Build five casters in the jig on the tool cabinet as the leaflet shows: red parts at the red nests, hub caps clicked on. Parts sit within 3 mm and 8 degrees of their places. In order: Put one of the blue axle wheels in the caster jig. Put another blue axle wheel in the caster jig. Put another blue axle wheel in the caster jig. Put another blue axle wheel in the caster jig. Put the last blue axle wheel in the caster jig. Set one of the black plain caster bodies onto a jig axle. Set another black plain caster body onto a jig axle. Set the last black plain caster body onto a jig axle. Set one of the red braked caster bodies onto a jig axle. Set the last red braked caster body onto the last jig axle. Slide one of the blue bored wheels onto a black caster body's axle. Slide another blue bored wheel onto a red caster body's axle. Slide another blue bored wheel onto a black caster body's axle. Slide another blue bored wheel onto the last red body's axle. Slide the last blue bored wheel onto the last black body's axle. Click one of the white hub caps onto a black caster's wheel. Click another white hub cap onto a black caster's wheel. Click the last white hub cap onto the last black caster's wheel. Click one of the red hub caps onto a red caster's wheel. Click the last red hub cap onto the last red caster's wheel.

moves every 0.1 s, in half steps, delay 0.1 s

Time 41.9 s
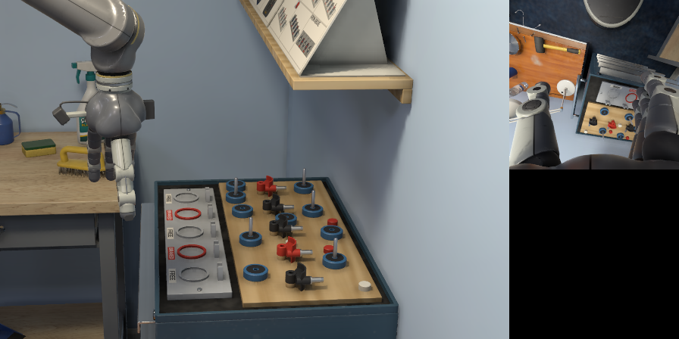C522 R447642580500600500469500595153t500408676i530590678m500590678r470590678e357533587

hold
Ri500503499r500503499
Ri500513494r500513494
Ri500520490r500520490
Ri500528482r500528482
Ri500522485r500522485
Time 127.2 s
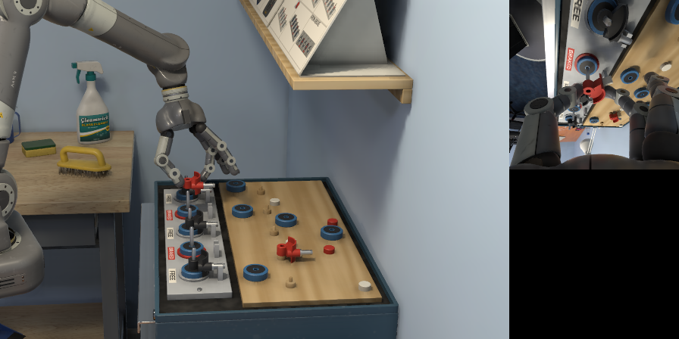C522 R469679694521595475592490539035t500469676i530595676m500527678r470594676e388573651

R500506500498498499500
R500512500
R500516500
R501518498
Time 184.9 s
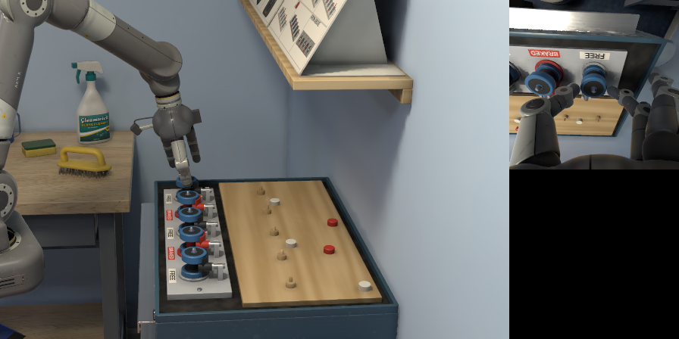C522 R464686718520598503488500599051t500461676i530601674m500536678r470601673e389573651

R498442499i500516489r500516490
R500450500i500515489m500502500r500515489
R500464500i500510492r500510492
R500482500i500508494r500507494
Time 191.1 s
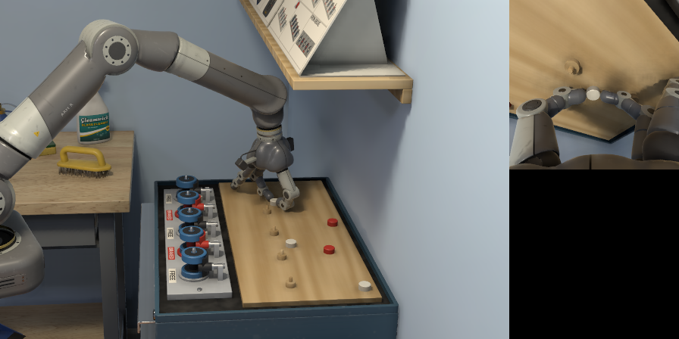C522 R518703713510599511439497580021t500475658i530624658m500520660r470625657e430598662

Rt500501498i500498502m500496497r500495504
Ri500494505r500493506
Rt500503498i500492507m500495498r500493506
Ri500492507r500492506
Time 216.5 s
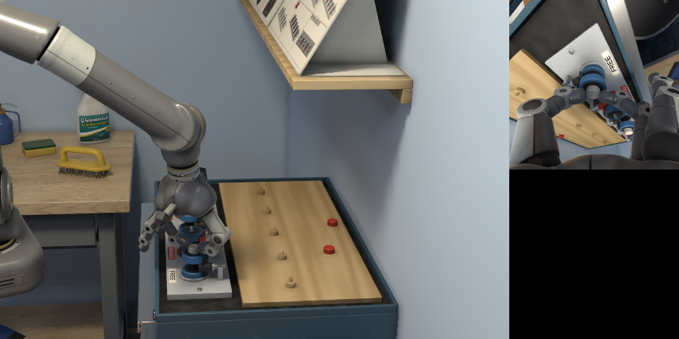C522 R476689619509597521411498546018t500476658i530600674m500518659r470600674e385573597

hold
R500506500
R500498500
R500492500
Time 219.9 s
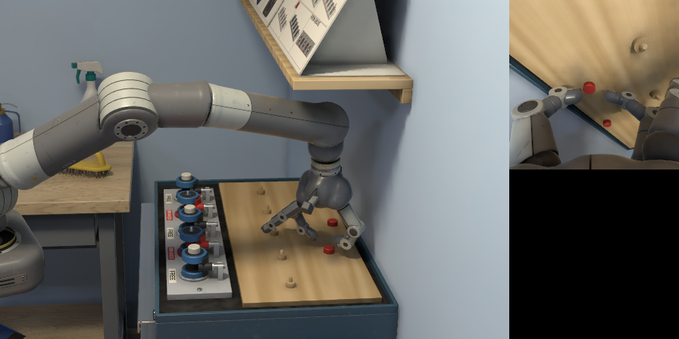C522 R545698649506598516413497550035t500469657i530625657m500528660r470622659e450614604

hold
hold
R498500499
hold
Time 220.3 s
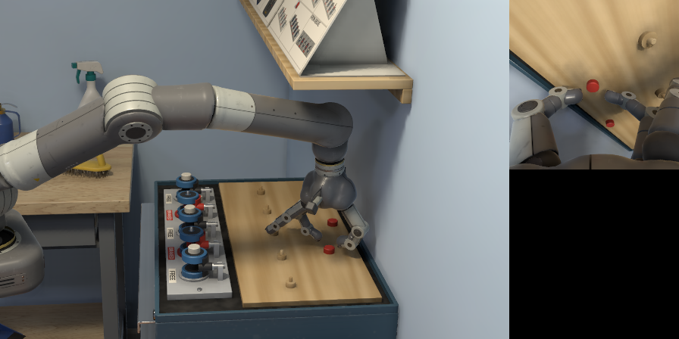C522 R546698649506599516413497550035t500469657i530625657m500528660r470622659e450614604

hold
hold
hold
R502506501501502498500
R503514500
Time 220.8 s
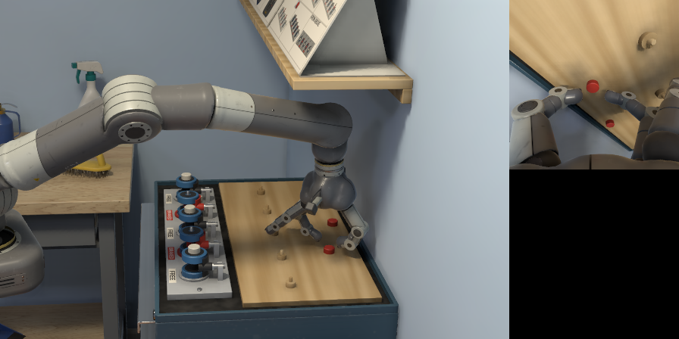C522 R546699649507598516414498550035t500469657i530625657m500528660r470622659e450614604

R501518498
R500518500
R500514500e503510492
R500508500
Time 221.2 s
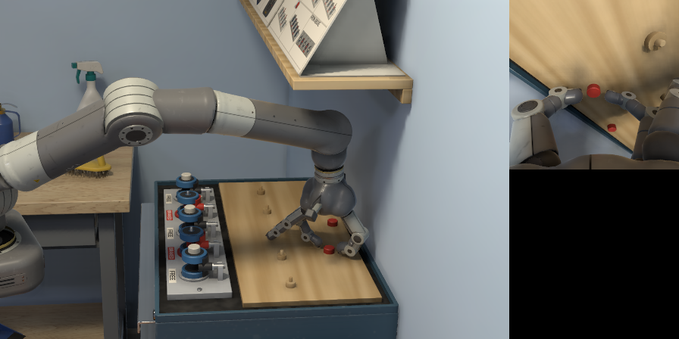C522 R546702649507598516414498550035t500469657i530625657m500528660r470622659e451615603

hold
R500500500
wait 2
Rt500504501m500496500r500503497
Rt500505501m500495500
Rt500505500m500495500
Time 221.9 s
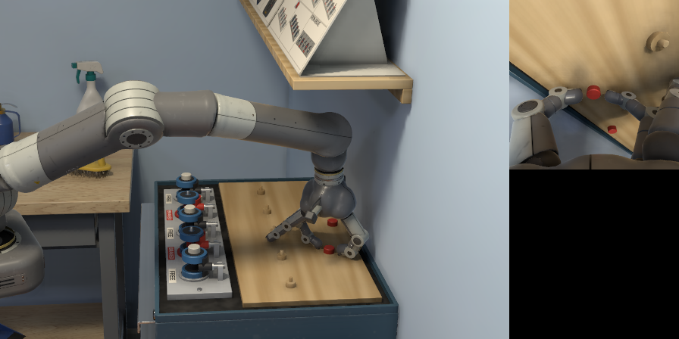C522 R547703649507598516414498550033t500471658i530625657m500526660r470622660e451616603

Rt500504500m500495500r500503497
Rt500503500m500495500
Rt500503500m500495500
Rt500503500m500495500
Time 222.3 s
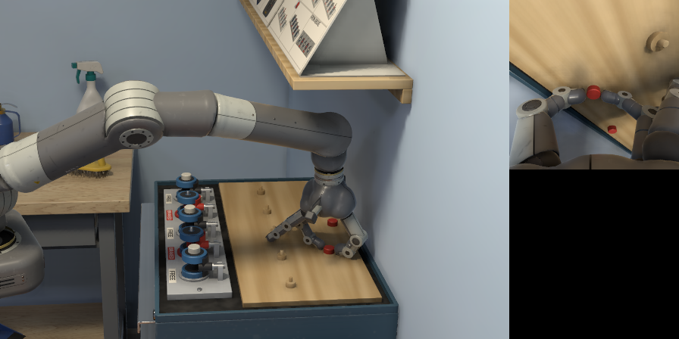C522 R547703649507598516414498550022t500475658i530625657m500520660r470621661e451616603

Rt500499499m500499499
Rt500501499i500498502m500497498r500503498
Rt500502498i500493506m500495497r500498501
Rm500496498r500495504
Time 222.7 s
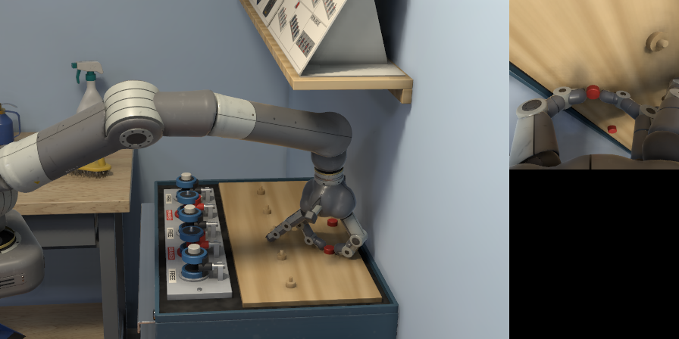C522 R547703649507598516414498550021t500475658i530624657m500519660r470622660e451616603

Rt500503498i500492506m500495498r500492506
Rt500503499i500492506r500492506
Ri500492506r500492506
Ri500492506r500492505
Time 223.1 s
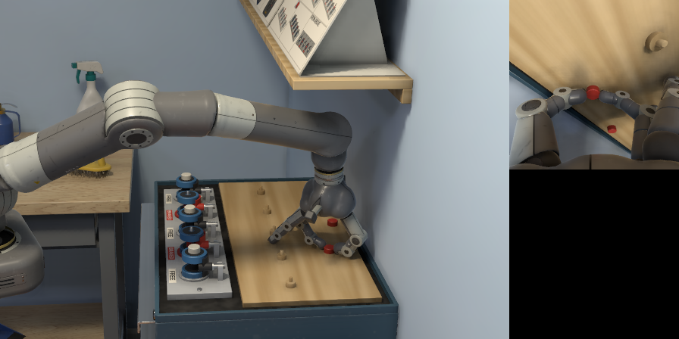C522 R546703649507598517414497551019t500476657i530618662m500518660r470613666e451616603

Rr500493505
R501494498
R501488498i500492506r500496502
R500482500i500492505r500499500
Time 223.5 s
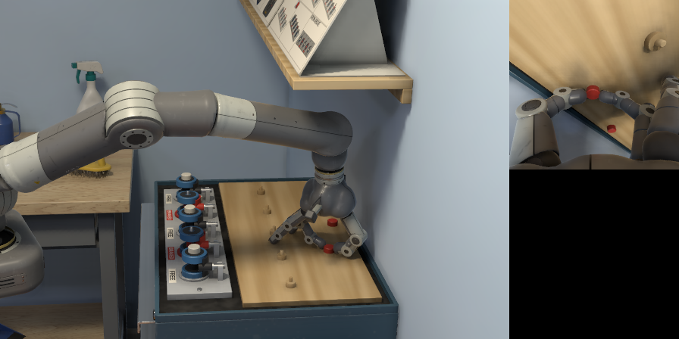C522 R546702649506598517414497551019t500476658i530614666m500518660r470606671e451615603

R496480499i500492505
R476476499r500498501
R452472497i500494503r500496502
R426464495
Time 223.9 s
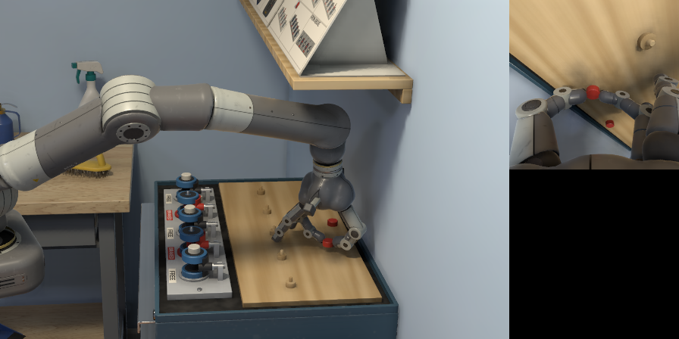C522 R543697649507598516414498551019t500476658i530606671m500518660r470604672e446609601

R409462494500498500500i500496502r500497501
R402462494
R401464496500498503500
R401466496e422444481
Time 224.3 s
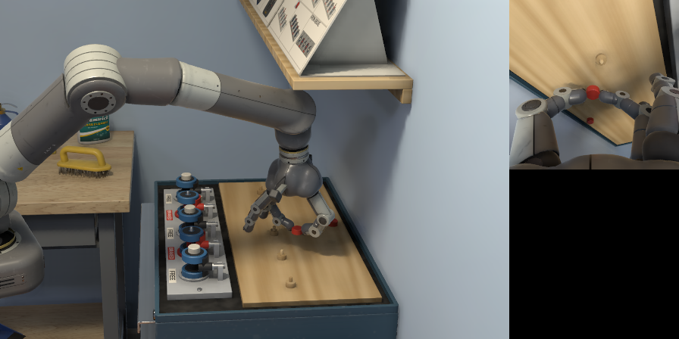C522 R523689647508598516413499550019t500476658i530601673m500518660r470600674e429593596

R400468493500498503500
R399472492500496503500
R399476494
R401488496
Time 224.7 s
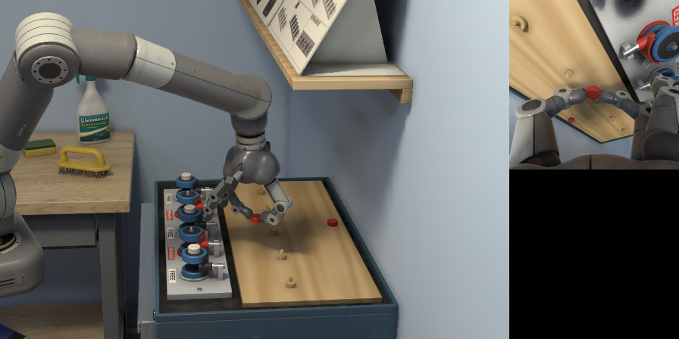C522 R501683646508598516412499548019t500476658i530601673m500518660r470600673e409581595

R401500496500498503500
R411508496
R425510496
R447510498
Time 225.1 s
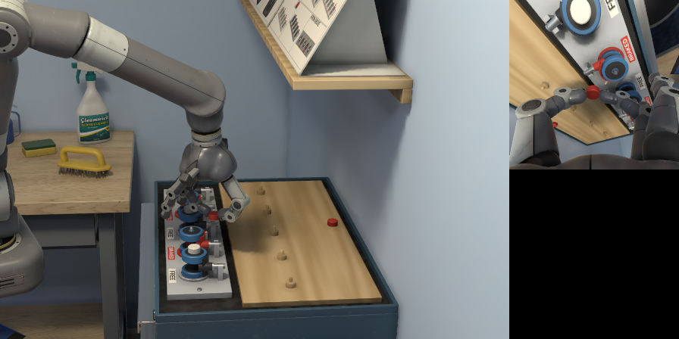C522 R481683644507598516412499548019t500476658i530601673m500518660r470600673e391573602

R464508498502498501500
R478504499
R488500499e496502492
R496500499500500503500e503502490
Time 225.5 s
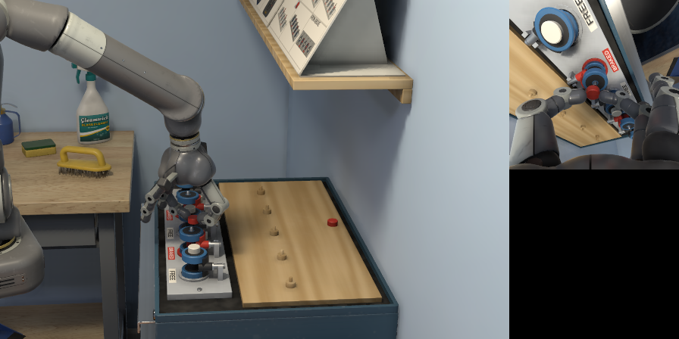C522 R474685644507598516412498547019t500476658i530601673m500518660r470600673e386571603

hold
hold
hold
hold
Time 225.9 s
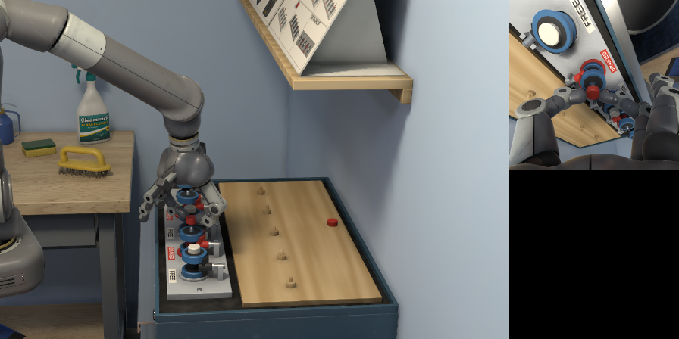C522 R473685644506598517412497547019t500476658i530601673m500518660r470600673e386571603

R499508502
R499514502
R499516502
R500514500
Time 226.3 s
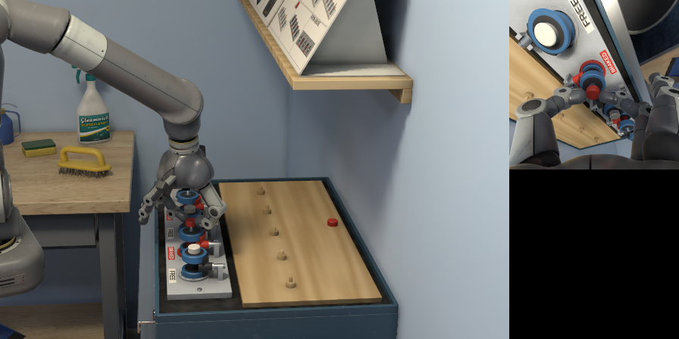C522 R473687644506598517412497547019t500476658i530601673m500518660r470600673e388572602

R500512500
R500512500
R500512500
R500512500
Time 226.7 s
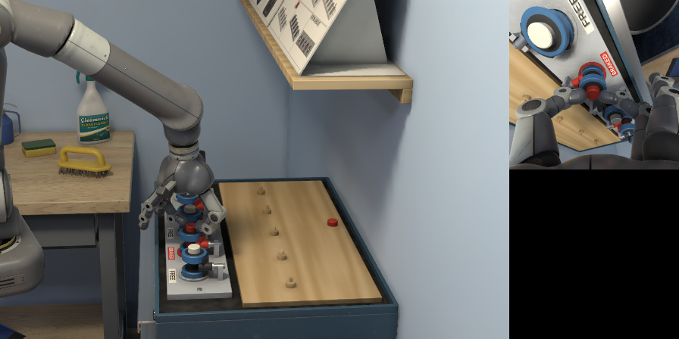C522 R473690644506598517412497547019t500476657i530601673m500518659r470600673e389572601

hold
hold
R498498499
R498492499
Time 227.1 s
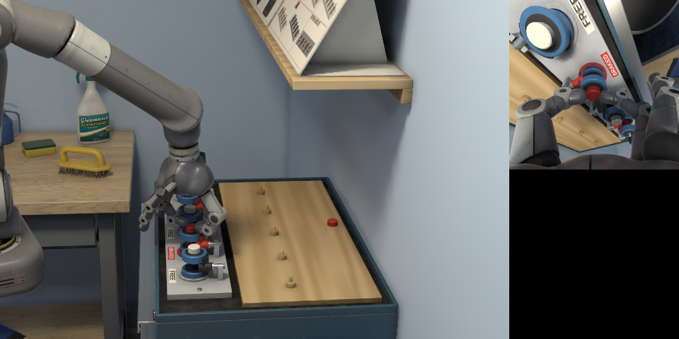C522 R473690644506598516412498547019t500476657i530601673m500518659r470600673e389572601

R500492500
hold
hold
hold
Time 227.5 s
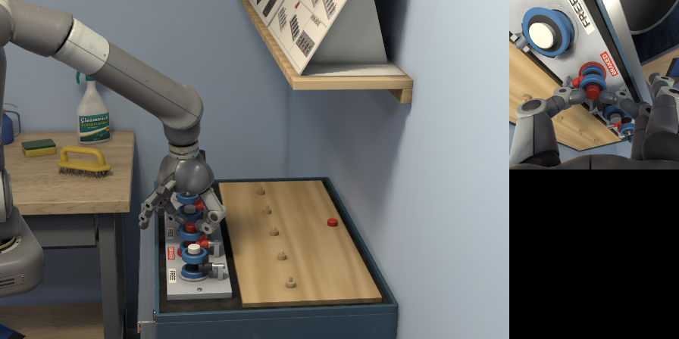C522 R473689644506598517412497547019t500476658i530601673m500518660r470600673e389572601

hold
R500502500t500502499m500498499
Rt500500499m500499500
Rt500498500m500502500
R500496500t500497500m500503500
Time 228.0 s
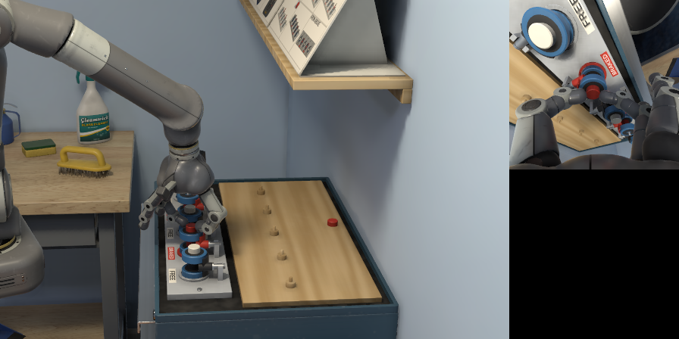C522 R473689644506598517412497547021t500475658i530601673m500519660r470600673e389572601

R500482500t500496500m500504499
R502472504t500494500i500507496m500508500r500507496
R514476521500504500500t500496500i500515491r500514492
R531484538501508498500i500518488r500516490
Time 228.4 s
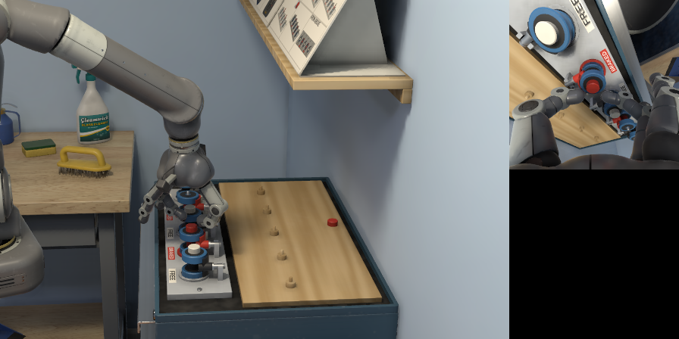C522 R474684646506598517412498548032t500470657i530607670m500526660r470606670e388572603

R546490549501512498500i500515489r500514491e550516487
R556490552500514500500i500510492r500512491e569526474
R563490552501514498500i500506495e572526487
R569492552501514498500i500504497r500505496
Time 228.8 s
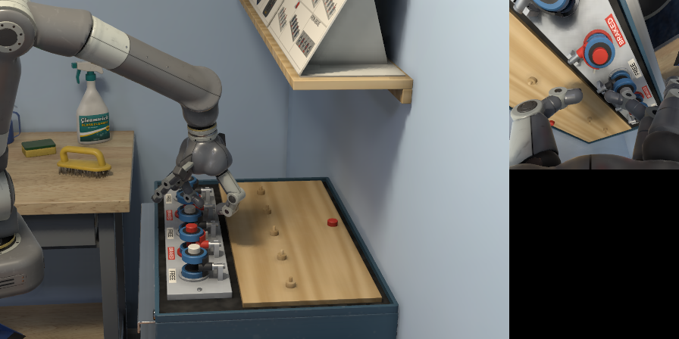C522 R486682657508598517418497557035t500469657i530622659m500528660r470622660e402576600

R571496548501516498500
R578508546502516497500
R584518545502516497500r500500499
R586522542501518496500
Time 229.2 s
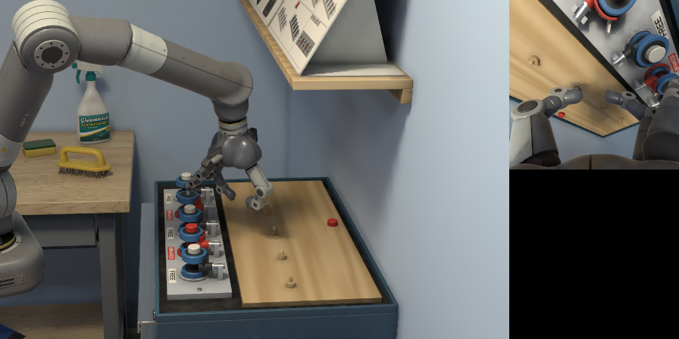C522 R503684668510598516425497566035t500469658i530625657m500528660r470624658e419584603

R587522540501518496500r500501499
R588520536502518497500
R589520532502518497500
R592522531501516496500
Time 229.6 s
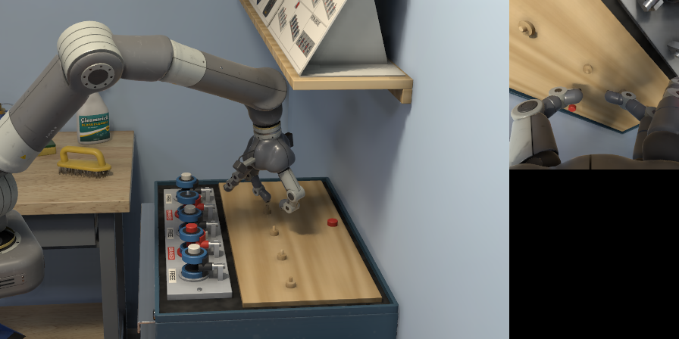C522 R523689676513598515435497576035t500469658i530625657m500528660r470625656e436594611

R590522530501516496500
R592524527501516496500
R588524523501516496500
R574524518501514496500
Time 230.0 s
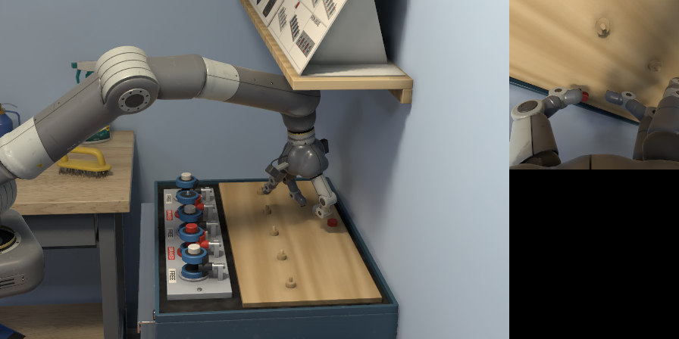C522 R542694683516598514445497583035t500469658i530625657m500528660r470625657e449608622

R555520514502510497500
R538512506502508497500
R523506502e512520504
R510502500
